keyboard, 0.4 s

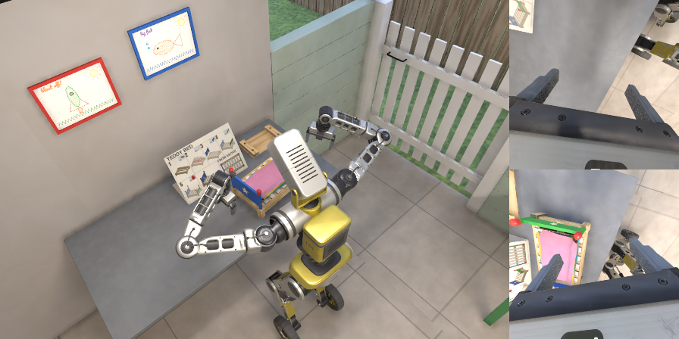R 227 1284 1290, -8 99 11, 92 11 -38, 110. L -235 1284 940, -10 98 14, 72 17 -67, 110. Base. Camera 1606, -6 75 66, 100 7 0

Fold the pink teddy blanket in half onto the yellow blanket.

esc
